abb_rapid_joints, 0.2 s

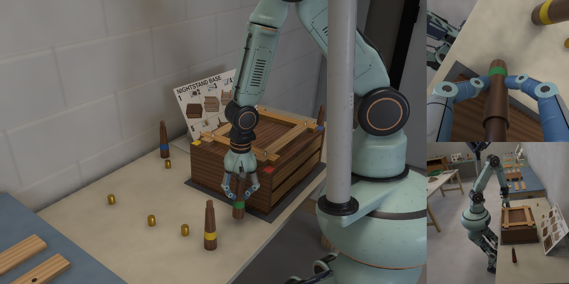R joints -48 26 136 -28 13 50, 193 257 110, 0 1 -100, 90 43 0, 24, tips 0 -20 146, 17 9 146, -18 10 146. Torso joints 255. Base. Camera -499 819 752, 73 -50 -47, -57 -82 -1
MoveAbsJ [-48.4,26.2,136.1,-28.4,13.1,50.4], vmax, fine, tool0;
g_MoveTo 24.3;
Set_thumb [0.0,-20.1,145.9];
Set_index [16.8,9.1,145.9];
Set_middle [-18.4,10.5,145.9];
Set_torso [255.4];
Set_base [0.0,0.0,0.0];

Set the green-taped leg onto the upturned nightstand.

MoveAbsJ [-49.3,19.1,136.3,-18.9,19.7,41.4], vmax, fine, tool0;
g_MoveTo 8.8;
Set_thumb [0.0,-6.1,139.4];
Set_index [-1.2,-0.4,135.9];
Set_middle [-0.4,0.0,135.9];
Set_base [-0.1,0.0,0.0];
